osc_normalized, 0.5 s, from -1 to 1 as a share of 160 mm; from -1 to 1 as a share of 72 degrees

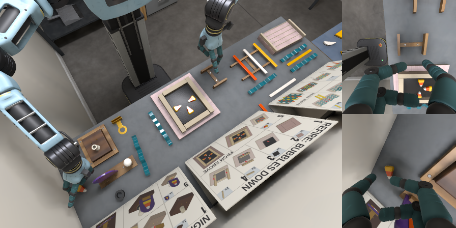R 554 -516 49, 22 -30 -93, -54 75 -38, 28, tips 18 -53 132, 19 -8 117, -19 -21 85, -19 -92 115. L 406 165 142, 1 0 -100, 100 -3 1, 31, tips 18 53 131, 19 6 119, -19 21 85, -19 92 115. Base. Camera 712 -209 739, -27 16 -95, 55 84 -1

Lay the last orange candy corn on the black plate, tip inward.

[0.061, -0.072, -0.232, -0.007, 0.001, -0.018, 0.49, 0.000, 0.000, 0.000, 0.000, 0.000, 0.000, 0.000, 0.000, 0.000, 0.000, 0.000, 0.000, 0.000, 0.000, 0.000, 0.000, 0.000, 0.000, 0.45, 0.000, 0.000, 0.000, 0.000, 0.000, 0.000, 0.000, 0.000, 0.000, 0.000, 0.000, 0.000, 0.000, 0.000, 0.000]
